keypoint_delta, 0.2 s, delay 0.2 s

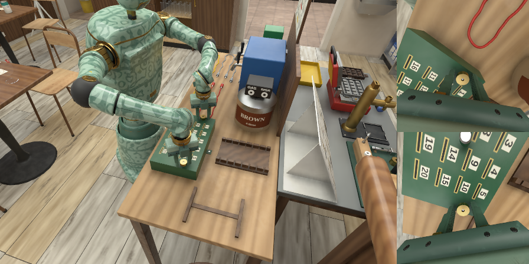R -55 694 555, 1 100 -1, 96 -1 29, 37. L 26 698 823, 2 100 -2, 99 -2 13, 37. Base. Camera 769, 0 69 72, 100 0 0

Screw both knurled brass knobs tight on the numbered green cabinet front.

R500501500519499507482499495 L500499500481501498519500503 B500500500
